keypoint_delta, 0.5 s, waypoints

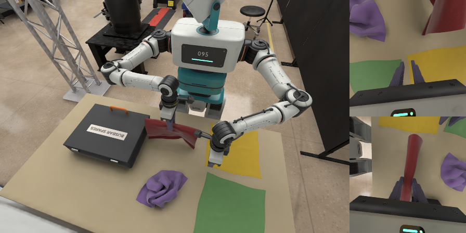R -30 644 441, 0 100 1, -27 1 -96, 31. L 155 710 278, 0 100 0, 27 0 96, 25. Base. Camera 780, -2 79 61, 100 2 0

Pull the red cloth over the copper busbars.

R501497501498499492502499507 L500500500501500505499500496 B500500500
